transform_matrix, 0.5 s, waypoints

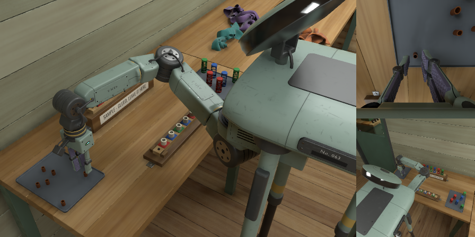R 638 239 52, 0 0 -100, 100 0 0, 26. Base. Camera -26 730 882, 41 -65 -63, -84 -54 1
matrix: 0.000 1.000 0.000 0.638 1.000 0.000 -0.001 0.239 -0.001 0.000 -1.000 0.052; gripper: 0.026
base: 0.000 0.000 0.000

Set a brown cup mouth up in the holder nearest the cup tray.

matrix: 0.001 1.000 0.002 0.637 1.000 -0.001 0.000 0.239 0.000 0.002 -1.000 0.030
